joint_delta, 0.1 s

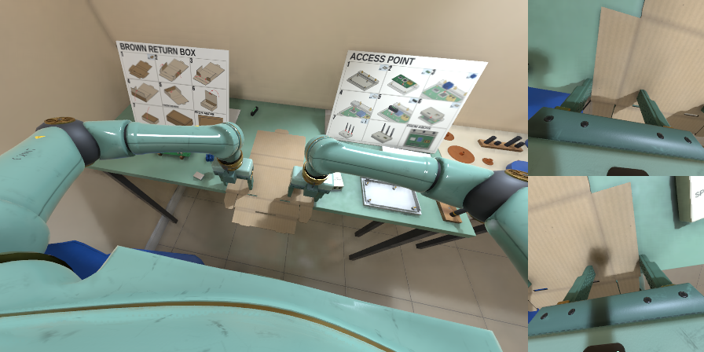R joints 74 25 -92 102 96 -97 -73, 417 -62 834, 0 4 -100, 1 -100 -4, 76. L joints 73 40 -91 109 96 -94 -82, 417 158 834, 0 -3 -100, -1 -100 3, 77. Torso joints 329. Base. Camera 138 14 1352, 53 10 -84, 19 -98 0

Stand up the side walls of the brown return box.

R497500503500500506496499 L498500503499502507496499 B500500500
